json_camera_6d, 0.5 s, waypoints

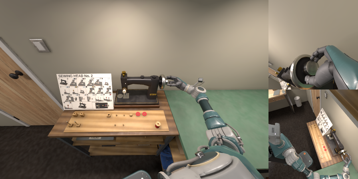R 256 -62 692, -100 1 0, -1 -73 69, 49, tips 15 14 125, 24 78 125, 6 79 125, -10 41 63, -22 40 57. Base. Head -21 44. Camera 653, 0 -72 -69
{"arm": {"position": [0.256, -0.062, 0.692], "rotation": [-0.008, -0.686, -0.728, -0.009, -0.728, 0.686], "gripper": 0.049, "thumb": [0.015, 0.014, 0.125], "index": [0.024, 0.078, 0.125], "middle": [0.006, 0.079, 0.125], "ring": [-0.010, 0.041, 0.063], "little": [-0.022, 0.040, 0.057]}, "base": [0.000, 0.000, 0.000], "head": [-0.360, 0.762]}

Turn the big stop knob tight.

{"arm": {"position": [0.254, -0.061, 0.693], "rotation": [-0.005, -0.237, -0.972, -0.009, -0.972, 0.237], "gripper": 0.026, "thumb": [0.015, 0.019, 0.125], "index": [0.024, 0.073, 0.126], "middle": [0.006, 0.074, 0.125], "ring": [-0.010, 0.041, 0.066], "little": [-0.021, 0.039, 0.060]}, "base": [0.000, 0.000, 0.000], "head": [-0.360, 0.762]}
